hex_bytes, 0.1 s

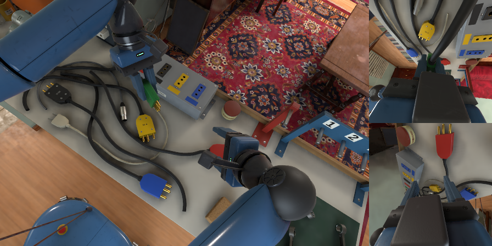R 146 469 160, -18 80 57, -1 58 -82, 65. L -34 450 287, 24 90 -37, 81 2 58, 22. Camera 1485, 12 90 41, 99 -13 0

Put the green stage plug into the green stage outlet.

8687FE82B72383C82052988D7CD7BD7D589C898EA4
